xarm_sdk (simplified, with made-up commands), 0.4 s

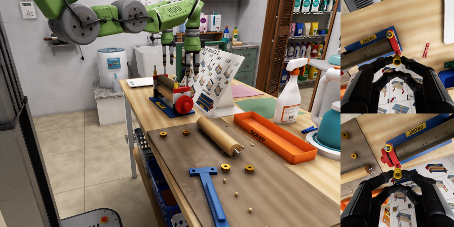R 601 6 201, 1 0 -100, 36 93 0, 11, tips 18 -12 146, 18 15 146, -18 5 146, -18 -5 145. L 592 257 201, 1 -1 -100, 35 94 0, 11, tips 19 12 146, 18 -15 146, -18 -5 145, -18 5 145. Base. Camera 140 -877 443, 34 85 -40, 92 -38 -1
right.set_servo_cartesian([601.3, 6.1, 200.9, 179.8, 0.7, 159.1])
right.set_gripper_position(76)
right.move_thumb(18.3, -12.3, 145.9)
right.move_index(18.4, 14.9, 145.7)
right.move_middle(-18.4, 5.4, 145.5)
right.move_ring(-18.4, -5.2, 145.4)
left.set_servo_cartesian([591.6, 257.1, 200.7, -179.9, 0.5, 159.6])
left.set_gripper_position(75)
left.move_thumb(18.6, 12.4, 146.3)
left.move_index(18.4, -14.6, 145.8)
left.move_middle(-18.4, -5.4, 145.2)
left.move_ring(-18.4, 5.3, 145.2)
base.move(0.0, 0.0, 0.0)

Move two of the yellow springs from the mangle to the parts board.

right.set_servo_cartesian([590.3, -14.4, 245.1, 179.9, 0.4, 159.1])
right.set_gripper_position(0)
right.move_thumb(18.3, 0.1, 140.2)
right.move_index(18.4, -4.1, 137.3)
right.move_middle(-18.4, -12.2, 136.0)
right.move_ring(-18.4, 12.4, 135.8)
left.set_servo_cartesian([583.9, 234.8, 244.2, -179.8, 0.3, 159.6])
left.set_gripper_position(0)
left.move_thumb(18.6, -1.3, 139.8)
left.move_index(18.4, 3.3, 138.1)
left.move_middle(-18.4, 11.5, 136.3)
left.move_ring(-18.4, -11.5, 136.3)
base.move(0.2, -0.1, 0.0)
